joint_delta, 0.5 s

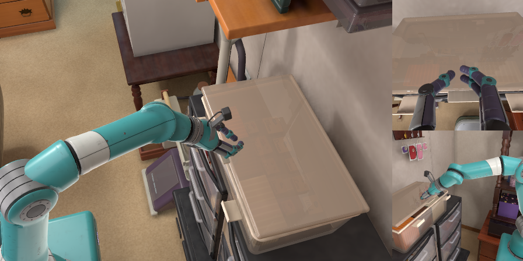R joints -22 12 90 -42 39 122, 565 136 211, 78 0 -63, 1 -100 0, 8, tips 0 -12 122, 10 11 123, -10 11 123. Torso joints 531. Camera 345 -304 946, 16 55 -82, 96 -27 1

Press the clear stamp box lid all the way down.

R497508524480484541501t500499500i500500500m500500500
